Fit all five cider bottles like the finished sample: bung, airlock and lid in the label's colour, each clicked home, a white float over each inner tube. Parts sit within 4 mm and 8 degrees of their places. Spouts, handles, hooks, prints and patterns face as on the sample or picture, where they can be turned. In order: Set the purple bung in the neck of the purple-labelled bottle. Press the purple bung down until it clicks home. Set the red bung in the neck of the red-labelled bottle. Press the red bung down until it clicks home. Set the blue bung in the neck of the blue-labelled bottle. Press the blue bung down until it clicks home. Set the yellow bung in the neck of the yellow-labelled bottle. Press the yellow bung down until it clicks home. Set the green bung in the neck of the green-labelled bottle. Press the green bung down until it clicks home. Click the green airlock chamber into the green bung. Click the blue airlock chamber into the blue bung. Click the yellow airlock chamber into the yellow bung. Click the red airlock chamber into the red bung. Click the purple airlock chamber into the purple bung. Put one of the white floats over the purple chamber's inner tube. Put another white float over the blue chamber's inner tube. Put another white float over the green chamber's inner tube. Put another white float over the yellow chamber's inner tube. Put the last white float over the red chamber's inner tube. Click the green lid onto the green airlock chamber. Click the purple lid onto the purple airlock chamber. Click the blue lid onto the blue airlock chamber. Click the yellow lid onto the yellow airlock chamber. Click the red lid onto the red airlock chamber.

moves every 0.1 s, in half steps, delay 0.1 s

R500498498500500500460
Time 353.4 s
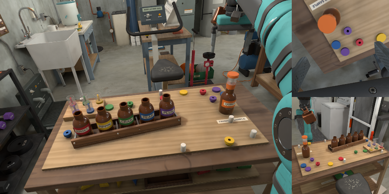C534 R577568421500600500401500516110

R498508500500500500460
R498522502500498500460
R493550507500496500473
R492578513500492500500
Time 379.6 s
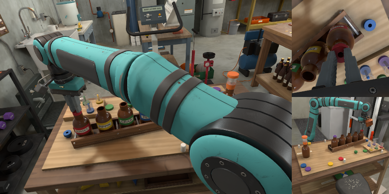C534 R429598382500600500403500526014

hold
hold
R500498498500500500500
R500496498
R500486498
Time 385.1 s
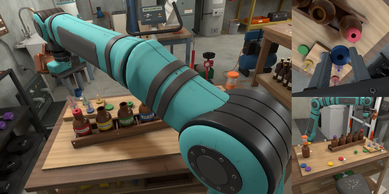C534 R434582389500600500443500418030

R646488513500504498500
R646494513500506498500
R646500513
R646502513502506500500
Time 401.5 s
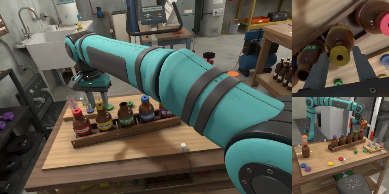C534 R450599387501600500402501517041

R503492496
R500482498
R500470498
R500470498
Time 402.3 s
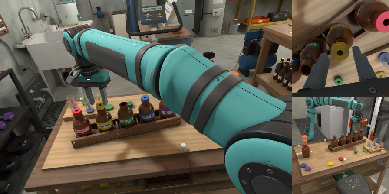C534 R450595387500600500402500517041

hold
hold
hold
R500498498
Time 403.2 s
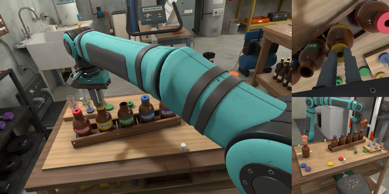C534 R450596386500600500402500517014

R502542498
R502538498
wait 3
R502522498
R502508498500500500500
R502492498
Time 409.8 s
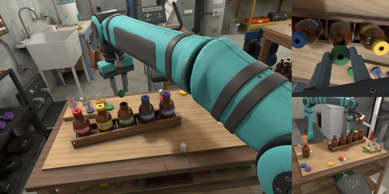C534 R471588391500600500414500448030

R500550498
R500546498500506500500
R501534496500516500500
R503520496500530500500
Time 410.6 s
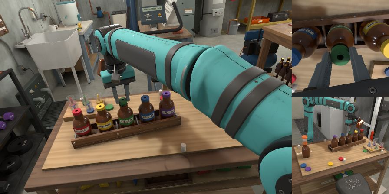C534 R471598391500600500405500469030

R502506498500554500500
R500508498500554500500
R500510498500554500500
R500512498500552500500
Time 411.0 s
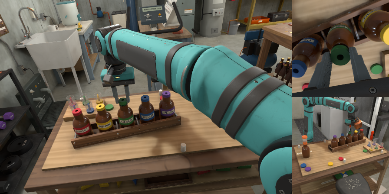C534 R471598391500600500400500498030

R500512498500550500500
R500510498500536500500
hold
hold
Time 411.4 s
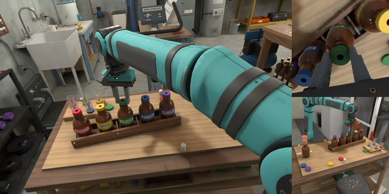C534 R471599391500600500403500523030

hold
R500510498500502500500
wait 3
R500504498
R500498498500500500510
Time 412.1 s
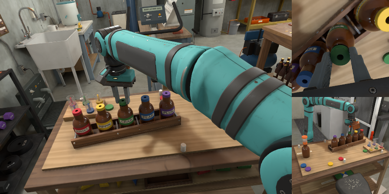C534 R471599391500600500403500525030

hold
hold
hold
R503492496
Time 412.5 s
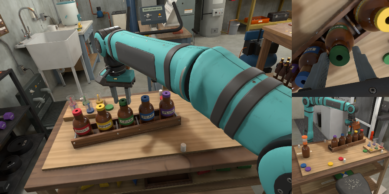C534 R471599391500600500403500525040

R503482496
R503470496
R502470498
hold
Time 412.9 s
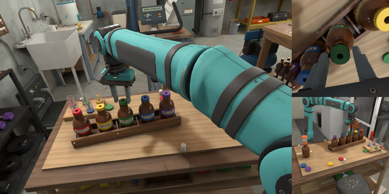C534 R471597391500600500403500525040

hold
hold
R501498496500500500474
hold
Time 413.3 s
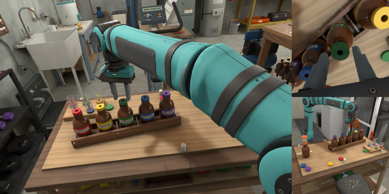C534 R471595391500600500403500525040

hold
hold
R502498498
R502506498
R502516498
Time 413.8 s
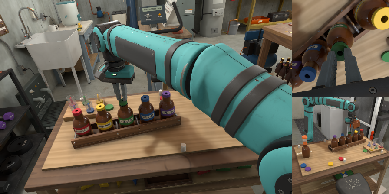C534 R471595391500600500403500525014

R502526498
R503532496
R502538498
R502542498
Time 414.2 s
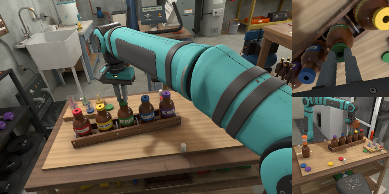C534 R471597391500600501403499525014

R502536498
R502538498
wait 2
R500522498
R500508498
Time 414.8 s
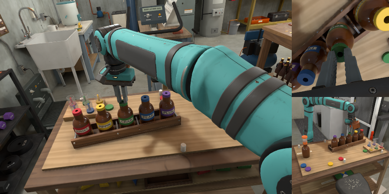C534 R471598391500600501403500525014

R500492498
R500476500
R486462510500498500500
R468454523500496500500
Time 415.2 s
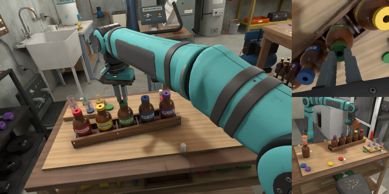C534 R471597391500600500403500525014

R438466547500494500500
R412486569500490500532
R395504584500488500500
R388518589500486500500
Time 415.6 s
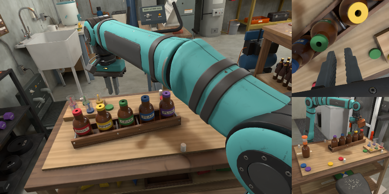C534 R461592399500600500402500521027

R388526591502486502500
R386530589502486502500
R388534591502486502500
R388538589500484500500
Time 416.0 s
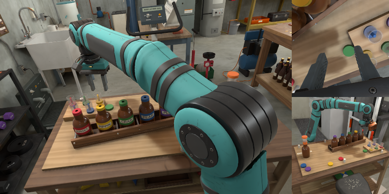C534 R440597416500600500401500513046

R388544589500486500500
R393548584500486500500
R405550576502490502500
R423550563502490502500
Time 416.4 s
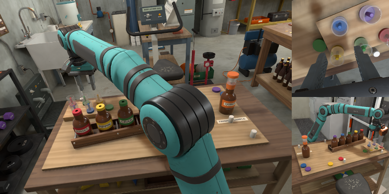C534 R425603428501600500400501506046

R447546542
R468538523500496500500
R484524510500498500500
hold
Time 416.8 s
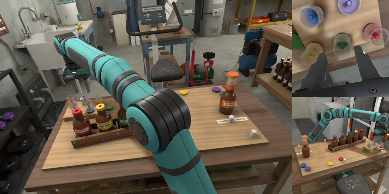C534 R416611435500600500400500502046

hold
R502498498
hold
hold
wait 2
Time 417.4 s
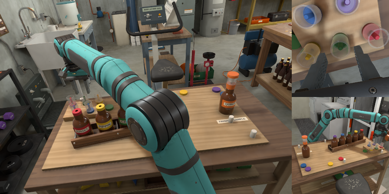C534 R416612436500600500400500502046

R503496496
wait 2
R503510496
R501528494
R501548494
R501558494
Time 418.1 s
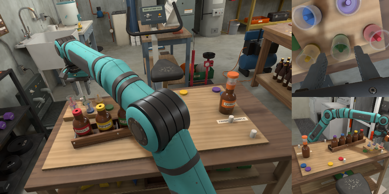C534 R416615435500600500400500502046

R501554496
R501546496
R501530496
R500518498
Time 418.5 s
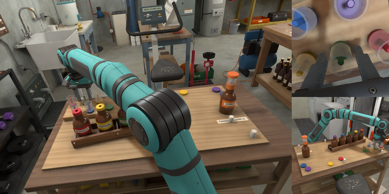C534 R415624435500600500400500502046

R502506498
hold
hold
R502496498500500500460
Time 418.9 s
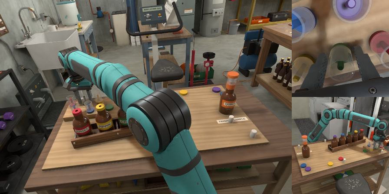C534 R415625435500600500400500502046

R500496498500500500460
R500496498500500500462
hold
R503492496
R503484496
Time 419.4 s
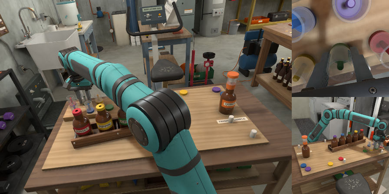C534 R415625435500600500400500502034

R503470496
R502452498
R505430495
R509406491500498500500
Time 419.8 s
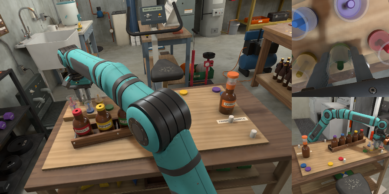C534 R416622435500600500400500502034

R526390480500496500500
R542382464500494500500
R563386449500494500500
R579396436500494500500
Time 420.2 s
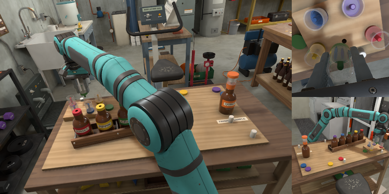C534 R418607433500600500400500500034

R591410428500492500500
R598424421500492500500
R604436418500492500500
R607444414500492500500
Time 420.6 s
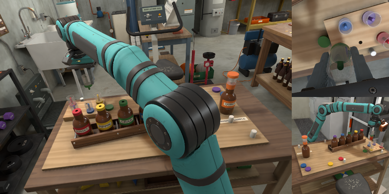C534 R431592423500600500400500496034

R609450412500492500500
R610454410500492500500
R610460410500492500500
R612466411500492500500
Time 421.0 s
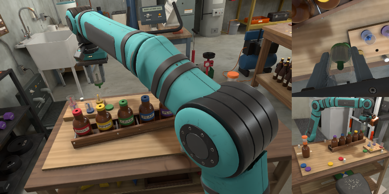C534 R448584409500600500400500492034

R605476416
R593486424500494500500
R572500441
R549512459
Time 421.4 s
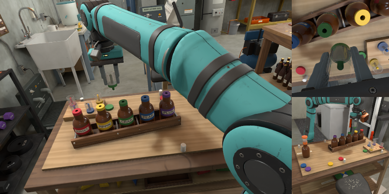C534 R465580396499600500401499488034

R528516476
R514512488
hold
hold
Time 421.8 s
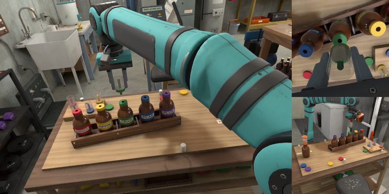C534 R471582391500600500401500487034

hold
R501506496
R501518496
R501532496
R502540498
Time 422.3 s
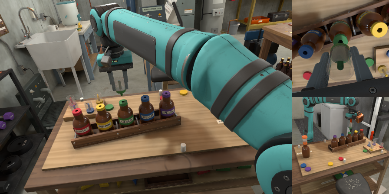C534 R471584391500600500401500487034

R502536498
R502530498
R502526498
R502528498
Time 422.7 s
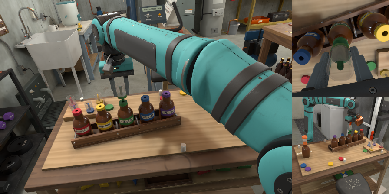C534 R471590391500600500401500487034

R502534498
R501538496
R501536496
R500534498
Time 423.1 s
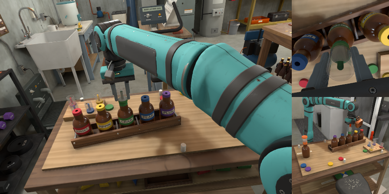C534 R471595391499600500401499487034

R500536498
hold
hold
hold
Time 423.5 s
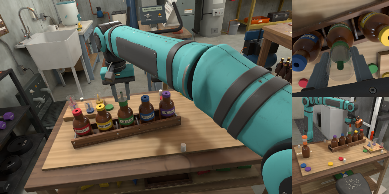C534 R471595391499600501401499487034

R502522498
R502510498
R502502498
R502494498
R503492496
hold
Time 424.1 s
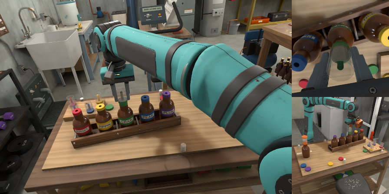C534 R471595391500600500401500487034

hold
hold
R503492496500500500514
hold
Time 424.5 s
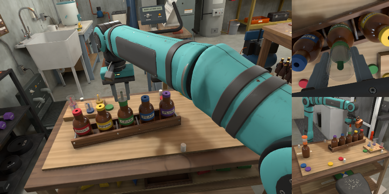C534 R471595391500600500401500487034

hold
hold
R500490500
R500476498
